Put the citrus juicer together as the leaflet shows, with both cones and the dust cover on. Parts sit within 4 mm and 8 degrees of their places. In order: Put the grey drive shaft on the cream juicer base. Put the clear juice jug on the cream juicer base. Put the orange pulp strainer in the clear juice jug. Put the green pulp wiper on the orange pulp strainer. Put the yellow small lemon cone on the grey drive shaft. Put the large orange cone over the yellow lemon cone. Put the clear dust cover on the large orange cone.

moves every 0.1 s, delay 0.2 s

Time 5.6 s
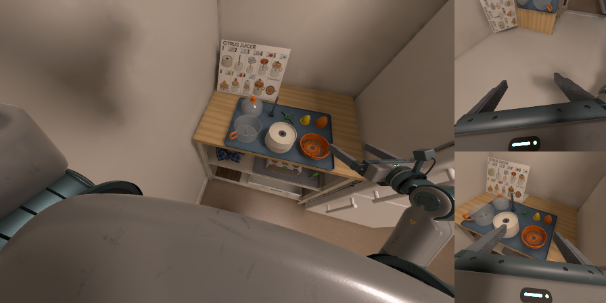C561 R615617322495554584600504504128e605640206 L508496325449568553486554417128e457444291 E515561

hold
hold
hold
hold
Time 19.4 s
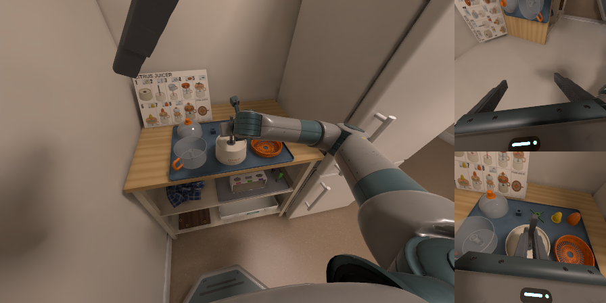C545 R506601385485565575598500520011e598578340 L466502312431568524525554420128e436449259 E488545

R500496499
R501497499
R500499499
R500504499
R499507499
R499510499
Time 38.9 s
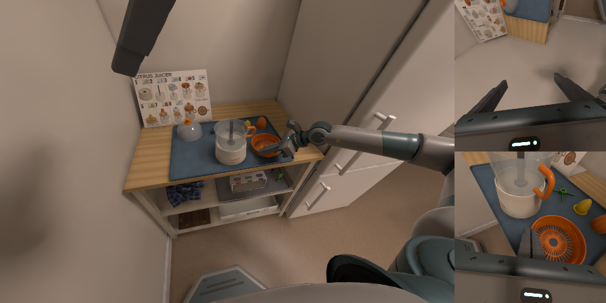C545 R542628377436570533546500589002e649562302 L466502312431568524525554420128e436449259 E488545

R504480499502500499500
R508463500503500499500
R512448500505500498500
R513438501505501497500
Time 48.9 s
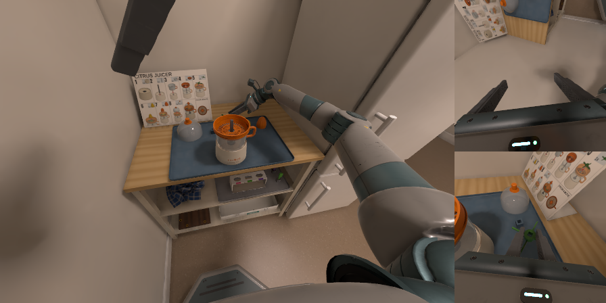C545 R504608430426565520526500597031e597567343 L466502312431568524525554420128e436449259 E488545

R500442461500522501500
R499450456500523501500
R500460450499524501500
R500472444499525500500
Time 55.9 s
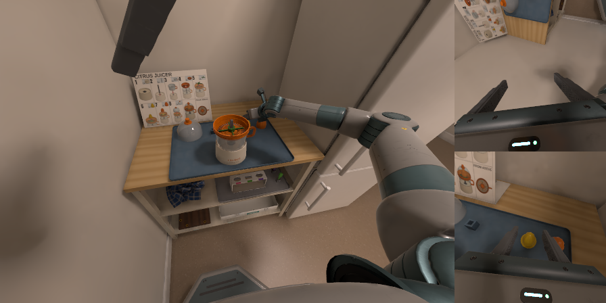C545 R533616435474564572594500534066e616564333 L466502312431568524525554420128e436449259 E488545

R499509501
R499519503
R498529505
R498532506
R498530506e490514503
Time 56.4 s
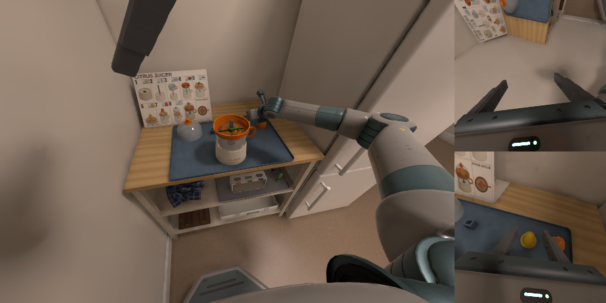C545 R533619436474565572594500534066e616565334 L466502312431568524525554420128e436449259 E488545

R497527505
R498517503
hold
hold
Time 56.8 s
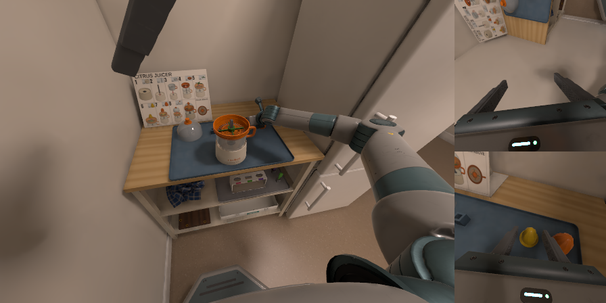C545 R533629438474565572594500534066e613570334 L466502312431568524525554420128e436449259 E488545

hold
hold
R499498499500500500460
R499499499500500500460
R500498499500500500460
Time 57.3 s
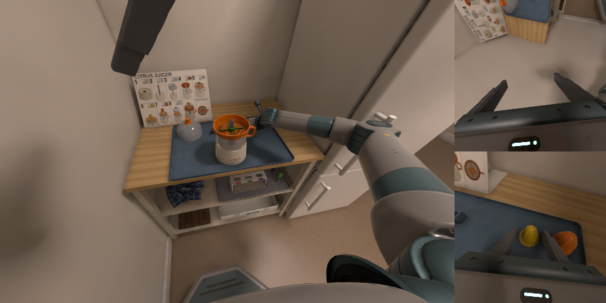C545 R532632438474565572594500534066e612571334 L466502312431568524525554420128e436449259 E488545

R500498499501500500490
R500491499500500500490
R499478499500500500490
R499459499
R499444498e505470503
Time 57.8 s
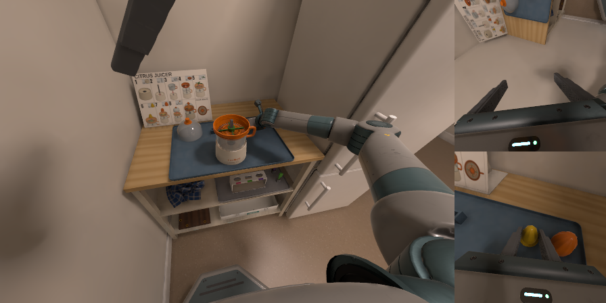C545 R532631438474564572594500534043e612571334 L466502312431568524525554420128e436449259 E488545

R497434494
R493431487
R487434476500499499500
R482440465
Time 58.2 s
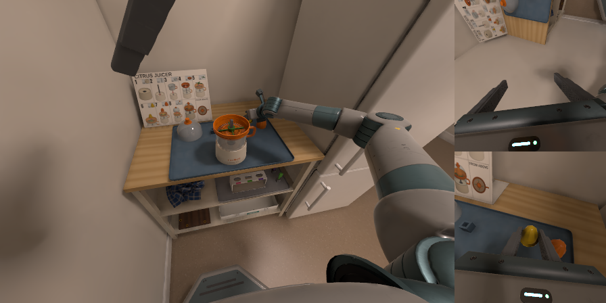C545 R532614438474564572594500534043e615560335 L466502312431568524525554420128e436449259 E488545

R479446455e506476498
R476450450500499500500e504475499
R474454447499498500500
R473458445
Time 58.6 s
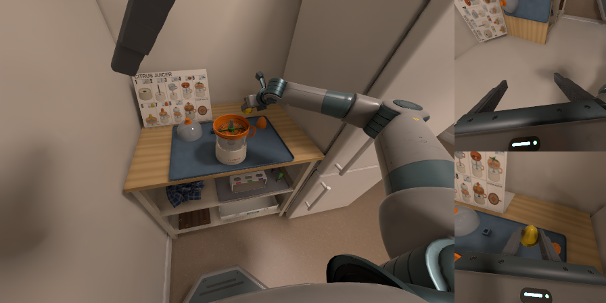C545 R527595427474564572594499535043e617552334 L466502312431568524525554420128e436449259 E488545

R471464442499498500500
R470470439
R469479436500498500500e487487507
R468488435e485488509
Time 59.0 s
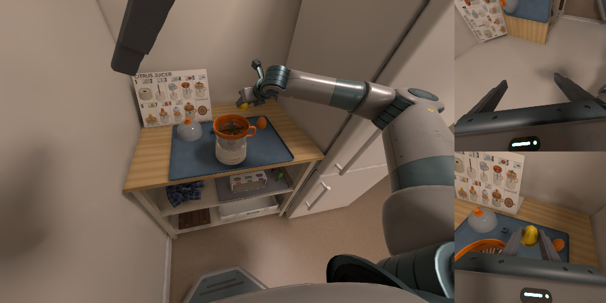C545 R518581409472565571593500536043e616546335 L466502312431568524525554420128e436449259 E488545

R471495441e483491510
R476500451499499500500e482497510
R483501466e485501508
R490501481e490502505
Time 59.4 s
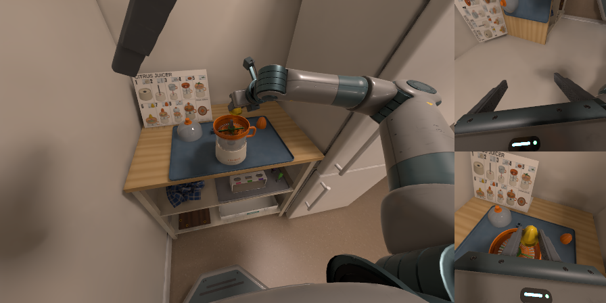C545 R509577390471564571593500538043e611543338 L466502312431568524525554420128e436449259 E488545

Re496500502
hold
hold
hold
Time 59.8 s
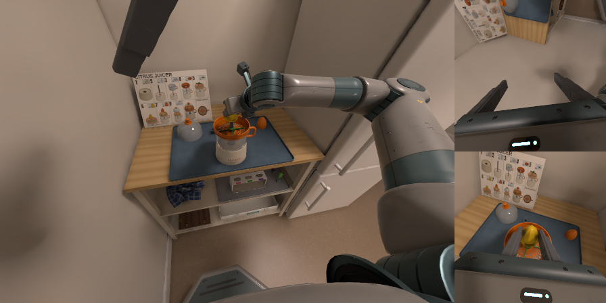C545 R506578384471565570592500538043e609543339 L466502312431568524525554420128e436449259 E488545

R500504499501498500500
R501508499501496499500
R501513499
R500513498
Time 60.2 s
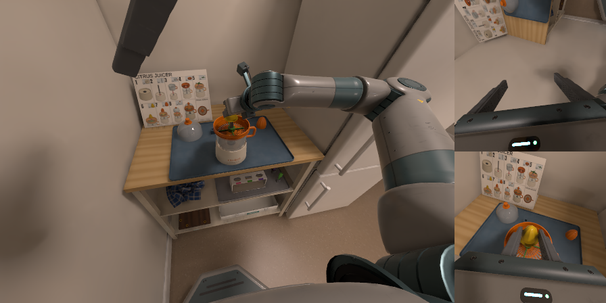C545 R506579384470565570592500539043e609543339 L466502312431568524525554420128e436449259 E488545

R499510498
hold
hold
hold
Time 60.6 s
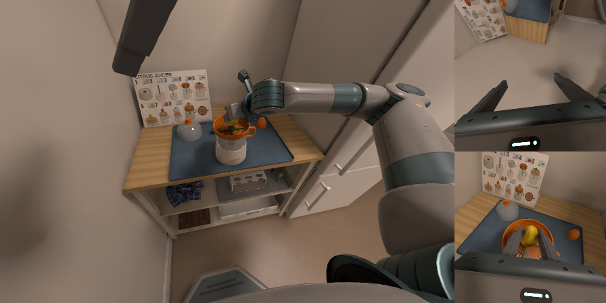C545 R506583384469565570591499541043e611546338 L466502312431568524525554420128e436449259 E488545

hold
R500508499
R500517499
R499522499
R499519498
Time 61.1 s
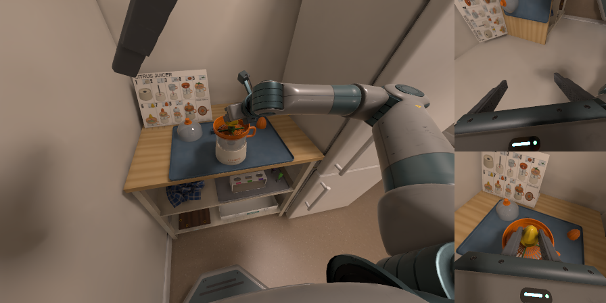C545 R506585384469565570591499541043e611548338 L466502312431568524525554420128e436449259 E488545

R499512498
hold
hold
R500501499500500500500
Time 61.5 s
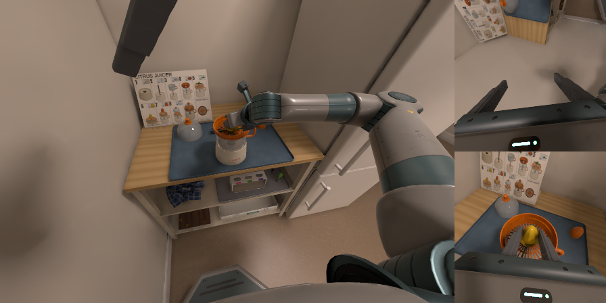C545 R506590384469564570591499541043e611551338 L466502312431568524525554420128e436449259 E488545

hold
hold
R499501499500500500519
hold
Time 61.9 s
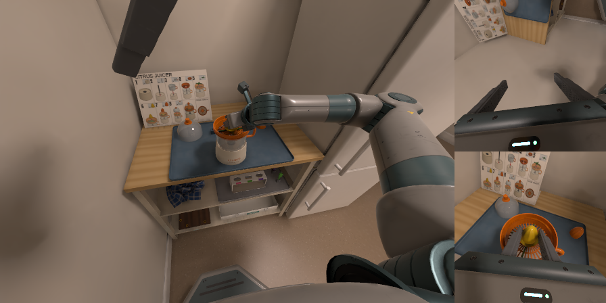C545 R506590384468564570591499542043e612552338 L466502312431568524525554420128e436449259 E488545

hold
hold
hold
hold
hold
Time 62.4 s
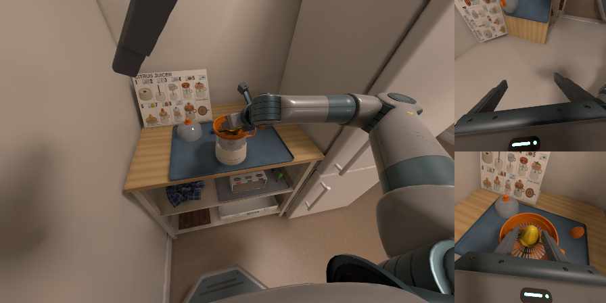C545 R506591384468564570591499542062e612552338 L466502312431568524525554420128e436449259 E488545

R501486496500500500520e501488500
R503472493
R510455494500501500500
R517450499500503500500
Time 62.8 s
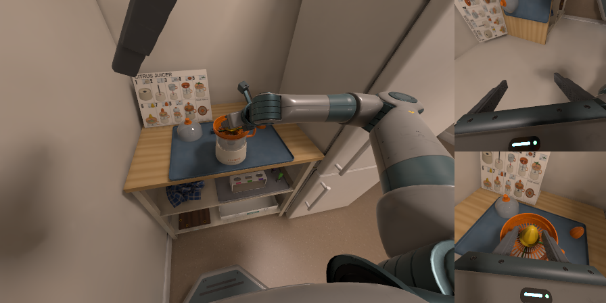C545 R507587383468564570591499542082e612549337 L466502312431568524525554420128e436449259 E488545

R527463516500506500500
R535483534500508500500e518492488
R540502548500510500500
R542512554500511500500
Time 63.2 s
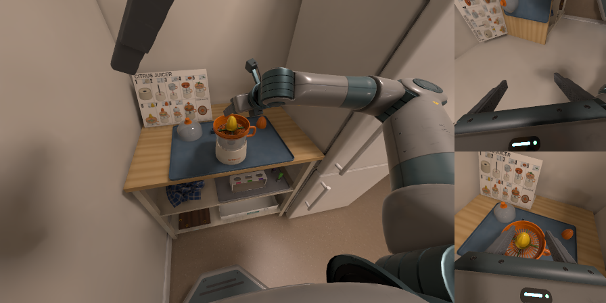C545 R514575387472564571593500537082e617542335 L466501312431568524525554420128e436449259 E488545

R542516554500511500500
R542517554500511500500
R541520553501510500500e507513495
R540524552501510500500e504512497
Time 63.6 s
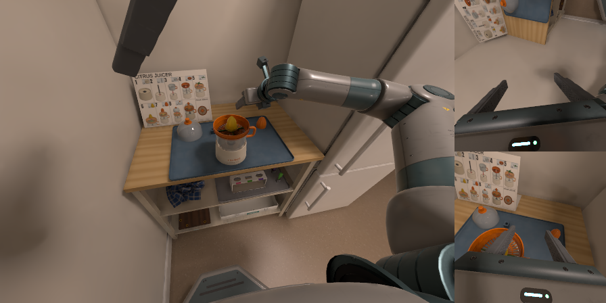C545 R528580404481565574597500525082e621546331 L466502312431568524525554420128e436449259 E488545

R539530549501510500500
R537535547501509500500
R534541544501509499500
R532546541501508499500
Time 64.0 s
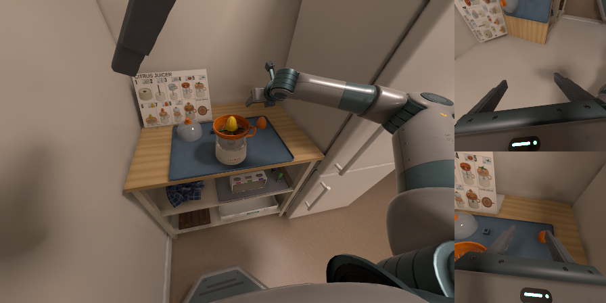C545 R541589421489565575599500515082e623550330 L466502312431568524525554420128e436449259 E488545

R528549536501507500500
R525550532500506500500e490522505
R519544525500505500500e491519504
R514534518501504500500e491516504
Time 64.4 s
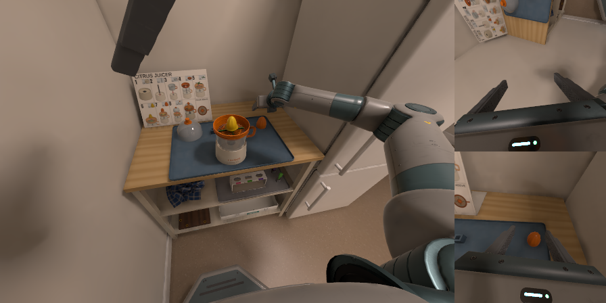C545 R551605434495565576600500506082e621558331 L466502312431568524525554420128e436449259 E488545

R507520509e495511502
R503509503
R500502500
hold
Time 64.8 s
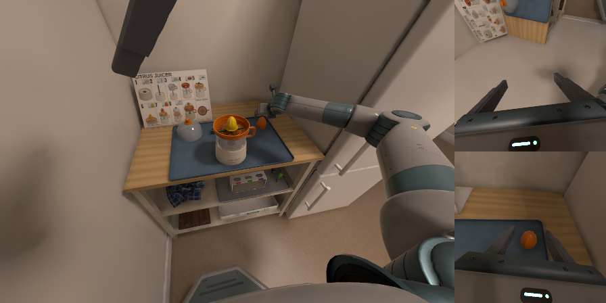C545 R555614439498564576600500503082e620561331 L466502312431568524525554420128e436449259 E488545

hold
hold
R500507501
R500516503
R500524504
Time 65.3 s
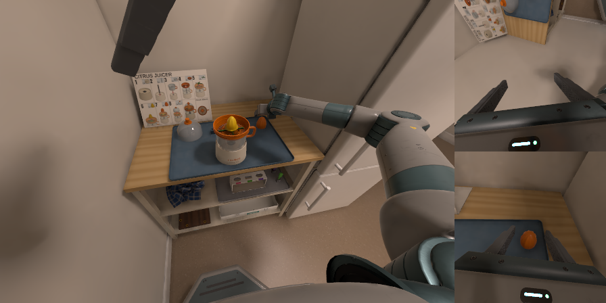C545 R555614439498564577600500503082e619562332 L466502312431568524525554420128e436449259 E488545

R499527505
R500528505500501500500
R500528505
R500526504
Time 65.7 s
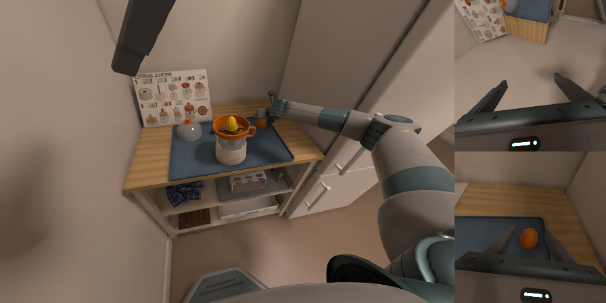C545 R555623441498564576600500503082e618566332 L466502312431568524525554420128e436449259 E488545

R500522503e492509503
R500514502
hold
hold
